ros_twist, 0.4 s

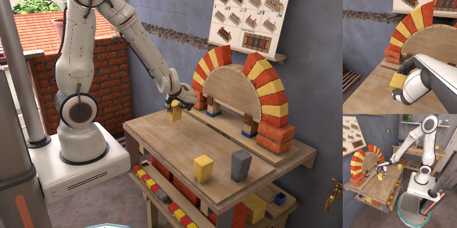R 538 113 139, 4 50 -87, 100 -1 4, 49, tips 21 31 177, 34 102 178, 9 102 178, -14 58 83, -31 58 75. Base. Camera -155 -823 709, 52 72 -46, 81 -58 -1

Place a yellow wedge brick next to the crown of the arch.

twist: {linear: {x: 0.112, y: -0.082, z: 0.190}, angular: {x: 0.03, y: -0.09, z: 0.03}}
gripper: {position: 0.034}
thumb: {thumb_x: 0.000, thumb_y: -0.010, thumb_z: 0.003}
index: {index_x: 0.000, index_y: 0.005, index_z: 0.000}
middle: {middle_x: -0.001, middle_y: 0.005, middle_z: 0.003}
ring: {ring_x: 0.001, ring_y: 0.004, ring_z: -0.003}
little: {little_x: 0.000, little_y: 0.000, little_z: 0.000}
cmd_vel: {linear: {x: 0.000, y: 0.000}, angular: {z: 0.000}}
